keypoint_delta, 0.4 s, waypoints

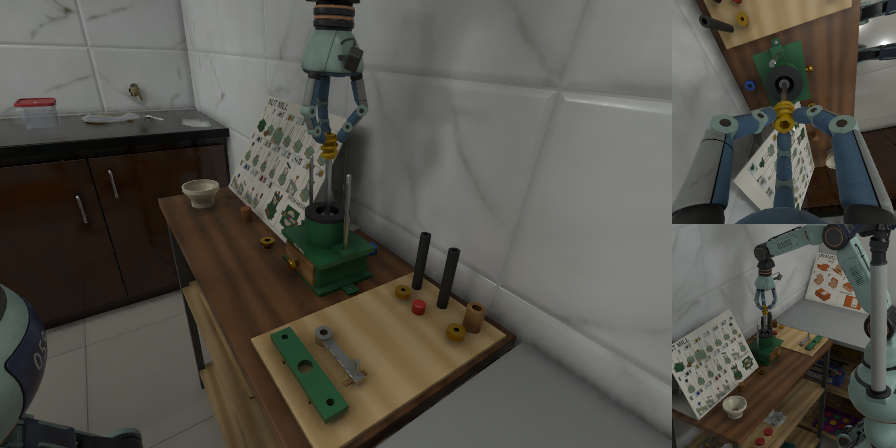R -5 123 576, 0 100 2, -98 -1 20, 24, tips 0 -19 146, 17 11 146, -17 10 146. Base. Camera 394, 2 45 89, 100 -4 0

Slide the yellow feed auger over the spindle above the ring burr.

R500540501485499503513499497t500513494i481491490m518489489
